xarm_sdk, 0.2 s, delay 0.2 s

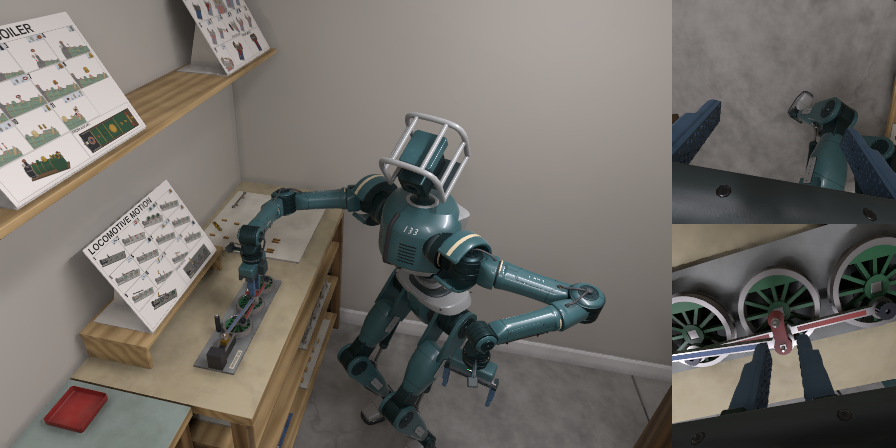R 524 -206 91, 1 0 -100, -74 -67 0, 24. L 189 420 33, 0 0 -100, 42 -91 0, 110. Base. Camera 974 922 1107, -47 -70 -54, -84 55 2
right.set_servo_cartesian([524.1, -206.2, 91.4, -179.9, -0.4, -48.1])
right.set_gripper_position(189)
left.set_servo_cartesian([189.3, 419.8, 33.1, 179.9, 0.0, 25.0])
left.set_gripper_position(850)
base.move(0.0, 0.0, 0.0)

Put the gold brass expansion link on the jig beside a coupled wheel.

right.set_servo_cartesian([481.5, -283.1, 124.6, -180.1, -0.1, -54.1])
right.set_gripper_position(235)
left.set_servo_cartesian([189.2, 419.8, 33.1, 179.9, 0.0, 25.0])
